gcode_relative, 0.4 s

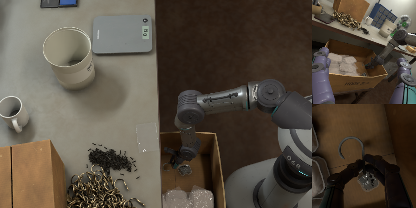R 243 -361 502, 24 -25 -94, -82 -57 -5, 0, tips 0 -6 96, 8 5 97, -8 5 96. L 277 109 864, 37 -93 -7, -84 -36 40, 83, tips 0 50 96, 8 -49 97, -8 -49 97. Camera 708 32 2147, -33 -33 -89, -69 73 -2

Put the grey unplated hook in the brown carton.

T1 G91 G1 X2.9 Y-7.7 Z-46.8 A-0.3 B-0.2 C-0.1 S0.0
T1 M100 (thumb) 0.0 -1.1 0.1
T1 M100 (index) 0.0 1.1 0.0
